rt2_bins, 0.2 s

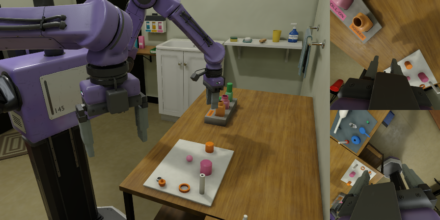R 556 -149 329, 0 0 -100, -36 -93 0, 94. L 381 470 141, 0 0 -100, 84 -54 0, 37. Base. Camera 921 -404 595, -62 66 -43, 74 67 -3

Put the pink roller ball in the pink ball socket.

0 128 128 128 128 128 128 0 140 85 124 128 128 128 154 128 128 128
